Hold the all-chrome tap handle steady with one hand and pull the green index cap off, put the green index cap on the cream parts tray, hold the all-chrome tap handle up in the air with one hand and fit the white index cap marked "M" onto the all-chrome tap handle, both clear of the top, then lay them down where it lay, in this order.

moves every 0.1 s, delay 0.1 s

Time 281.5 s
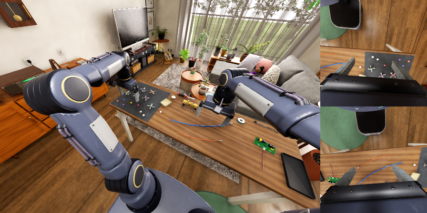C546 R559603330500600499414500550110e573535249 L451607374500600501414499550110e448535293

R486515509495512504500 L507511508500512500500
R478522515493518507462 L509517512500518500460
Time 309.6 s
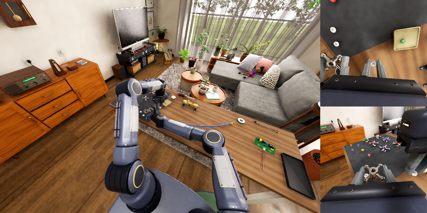C546 R473662396453541578586500552051e566617303 L497659406500600500586500552017e467568340

L472473482
L465484479
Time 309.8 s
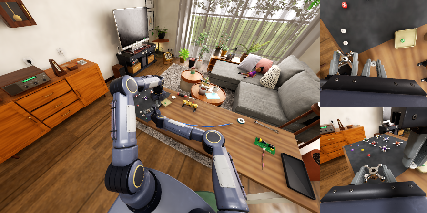C546 R473662396453541578586500552051e566617303 L491653403500600500586500552017e462562336

L463493477
L469498480
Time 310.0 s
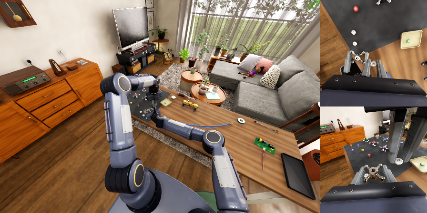C546 R473662396453541578585500552051e566617304 L483651398500600500586500552017e457557331

L476499484
L484500489
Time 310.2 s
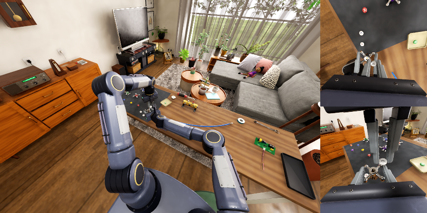C546 R473662396453541578586500552051e566617304 L477651395500600500586500552017e454555328

L491500492
L496500495
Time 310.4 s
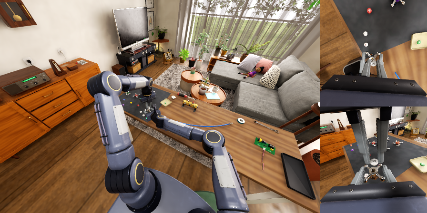C546 R473662396453541578586500552051e566617303 L475650394500600500586500552017e452554327

hold
hold
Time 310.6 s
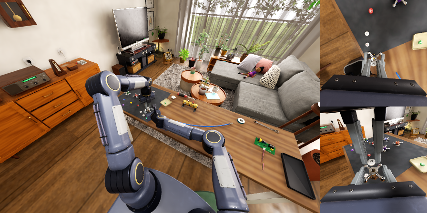C546 R473662397453541578586500552051e566617304 L474650393500600500586500552017e452554326

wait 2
L502506499
L503511499
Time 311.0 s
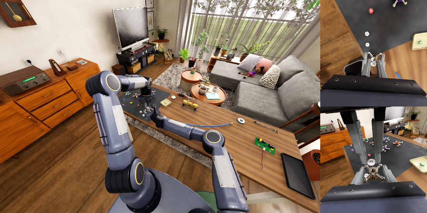C546 R473662396453541578586500552051e566617304 L474651393500600500586500552017e452554327

L503512499
L502509498
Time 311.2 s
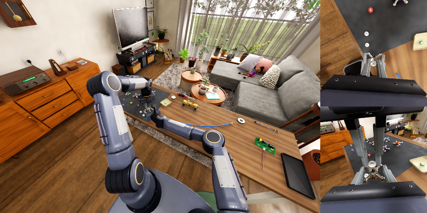C546 R473662396453541578586500552051e566617303 L475653394500600499586500552017e453555328

L501505498
hold
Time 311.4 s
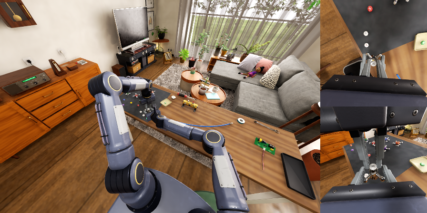C546 R473662396453541578586500552051e566617303 L475655394500600499586500552017e453556328

hold
hold
L502502498
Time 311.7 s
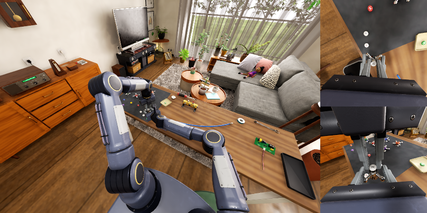C546 R473662396453541578586500552051e566617303 L475655394500600500586500552017e453556328

L502504498
L501504498
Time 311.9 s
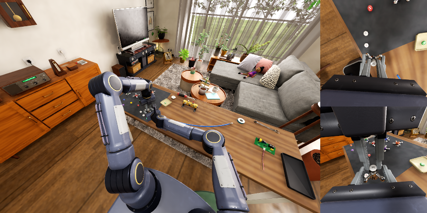C546 R473662396453541578586500552051e566617303 L475656394500600500586500552017e453556329

L501505498
L501506498
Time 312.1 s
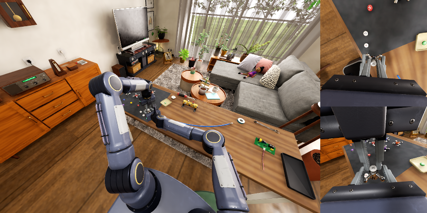C546 R473662396453541578586500552051e566617304 L475657394500600500586500552017e453556329

L501507498
L501508498
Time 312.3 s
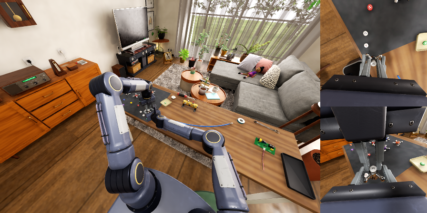C546 R473663396453542578586500552051e566617303 L475657394500600500586500552017e453556329

R501499495 L501508498
hold
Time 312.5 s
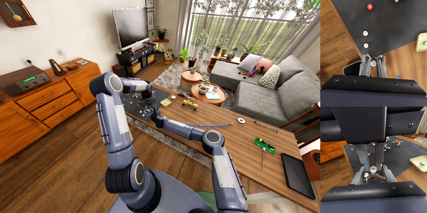C546 R473663396453542578586500552051e566617303 L475658394500600499586500552017e453557329

hold
L501501499
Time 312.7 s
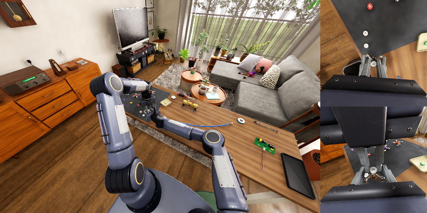C546 R473663396453542578586500552051e566617303 L475658393500600499586500552017e453557330

L501499499
L501497498
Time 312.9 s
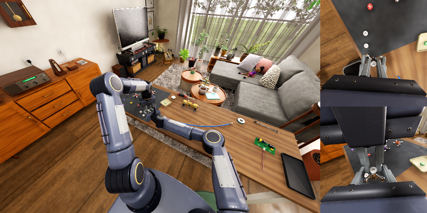C546 R473662396453541578586500552051e566616303 L475658394500600499586500552017e453557329

L502497498
L502498499
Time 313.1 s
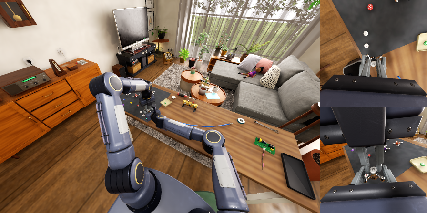C546 R473662396453541578586500552051e566616304 L475657393500600500586500552017e453556329

hold
L501499499
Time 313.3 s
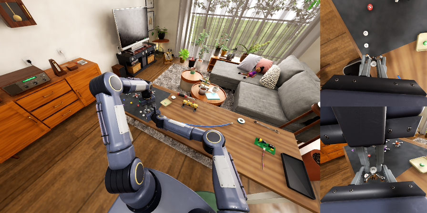C546 R473662396453541578586500552051e566616303 L475657394500600499586500552017e453556329

hold
hold
R502504496500500500520
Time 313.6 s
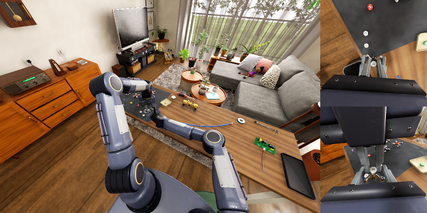C546 R473662396453541578586500552051e566616303 L475657393500600499586500552017e453556329

hold
hold
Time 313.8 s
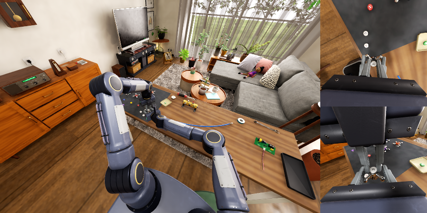C546 R473662396453540578585500552051e566617303 L475657394500600500586500552017e453556329

hold
hold
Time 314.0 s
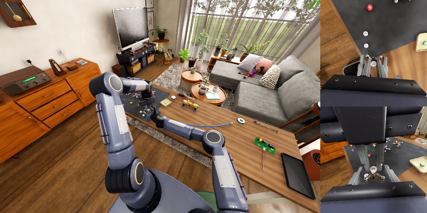C546 R473662396453541578585500552071e566617303 L475657394500600500586500552017e453556329

hold
R503503493 L500501500
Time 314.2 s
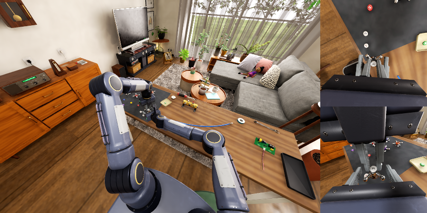C546 R473662396453541578585500552071e566617303 L475657394500600500586500552017e453556329

R506501487 L497502505
R512498479 L495503512
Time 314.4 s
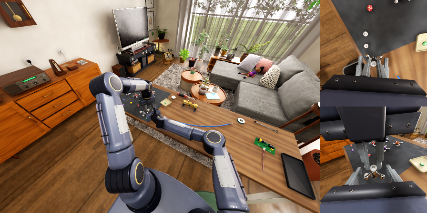C546 R474662395453541578586500552071e568617303 L474657395500600500586500552017e453557330

R518494469 L494505520
R521490465 L498509526
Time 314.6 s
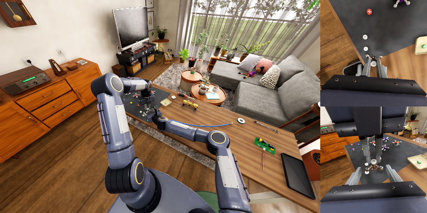C546 R477660389453541578586500552071e575617302 L472658399500600499586500552017e453560332

R519487469 L503512530
R513488476500500500500 L509514531
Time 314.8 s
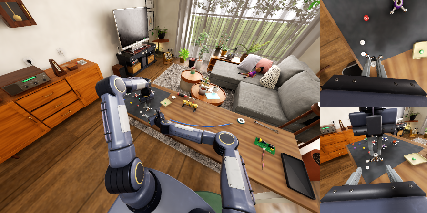C546 R481657382453541578586500552071e582615301 L473661406500600499586500552017e455566337

R508492485 L511514530
R505496491 L511515526
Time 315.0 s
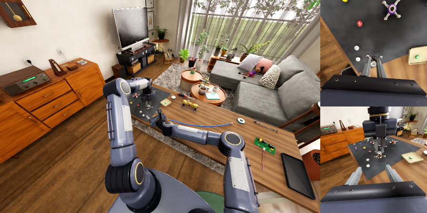C546 R483655379453540578586500552071e585614300 L475664414500600499586500552017e458573342

L509516519
L506516511
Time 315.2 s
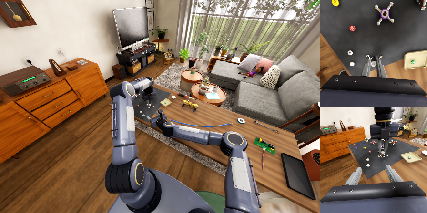C546 R483654378453541578586500552071e586614299 L476668418500600499586500552017e461579345

L504515504
L502511499
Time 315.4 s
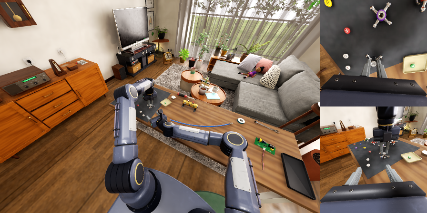C546 R483654378453541578586500552071e586614299 L477671420500600499586500552017e462582347

L501508498
L501505497
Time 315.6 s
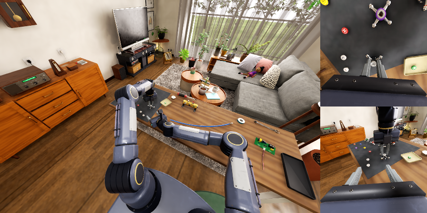C546 R483654378453541578586500552071e586614299 L477673420500600500586500552017e462583347

hold
hold
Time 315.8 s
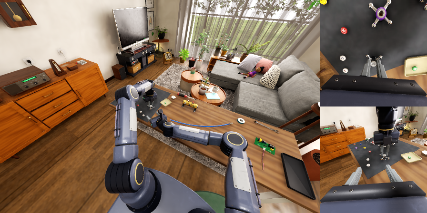C546 R483654378453541578586500552071e586614299 L477673420500600500586500552017e462583347

hold
hold
hold
L501501497500500500515
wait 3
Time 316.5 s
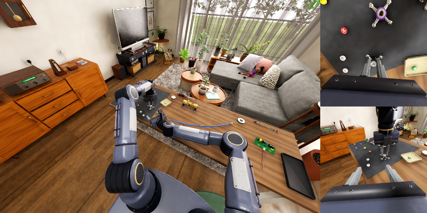C546 R483654378453541578586500552071e586614299 L477673420500600500586500552019e462583347

hold
hold
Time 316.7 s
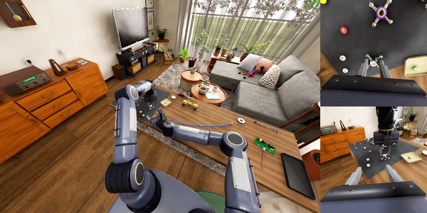C546 R483654378453541578586500552071e586614299 L477674420500600500586500552032e462583347

L501496498
L501489498
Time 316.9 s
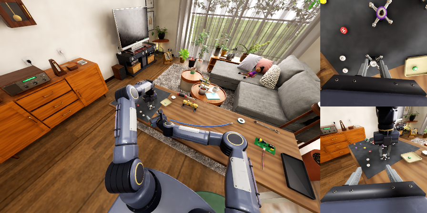C546 R483654378453541578586500552071e586614299 L477673420500600500586500552032e462583347

L501479496
L501469494
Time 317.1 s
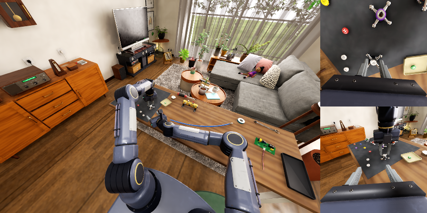C546 R483654378453541578586500552071e586614299 L477669420500600500586500552032e461580346

L501465492
L501465491
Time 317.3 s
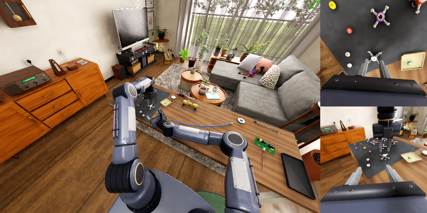C546 R483654378453541578586500552071e586614299 L477661419500600500586500552032e461576344

L501473491
L501482493
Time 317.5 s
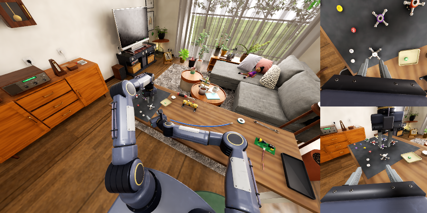C546 R483654378453541578586500552071e586614300 L477655417500600500586500552032e460572342

L501490496
hold
